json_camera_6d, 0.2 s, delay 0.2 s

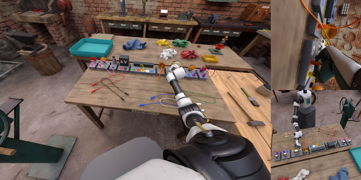R 384 -172 858, 67 3 74, -55 -66 52, 1, tips 14 35 105, 18 57 108, 6 45 63, -10 43 56, -22 41 51. Base. Camera 1391, 3 -63 -77
{"arm": {"position": [0.384, -0.172, 0.858], "rotation": [-0.506, 0.754, 0.419, -0.548, -0.656, 0.519], "gripper": 0.001, "thumb": [0.014, 0.035, 0.105], "index": [0.018, 0.057, 0.108], "middle": [0.006, 0.045, 0.063], "ring": [-0.010, 0.043, 0.056], "little": [-0.022, 0.041, 0.051]}, "base": [0.000, 0.000, 0.000]}

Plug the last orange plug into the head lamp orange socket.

{"arm": {"position": [0.388, -0.162, 0.867], "rotation": [-0.507, 0.758, 0.409, -0.544, -0.650, 0.530], "gripper": 0.000, "thumb": [0.020, 0.052, 0.096], "index": [0.023, 0.039, 0.096], "middle": [0.006, 0.045, 0.063], "ring": [-0.011, 0.043, 0.056], "little": [-0.022, 0.041, 0.051]}, "base": [0.000, 0.000, 0.000]}
